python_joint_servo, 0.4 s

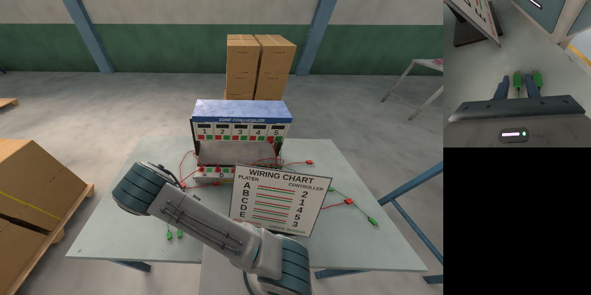R joints -73 58 -23 106 9 68 158, 266 240 23, -31 -70 -64, -92 40 0, 34. Torso joints 601. Base. Camera 5 151 766, 71 1 -70, 1 -100 0
arm.servo_j([-1.275, 1.019, -0.394, 1.850, 0.154, 1.192, 2.763])
arm.gripper.move(0.034)
torso.move(0.601)
base.move(0.000, 0.000, 0.000)

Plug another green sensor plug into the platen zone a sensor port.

arm.servo_j([-1.272, 1.036, -0.389, 1.842, 0.160, 1.181, 2.763])
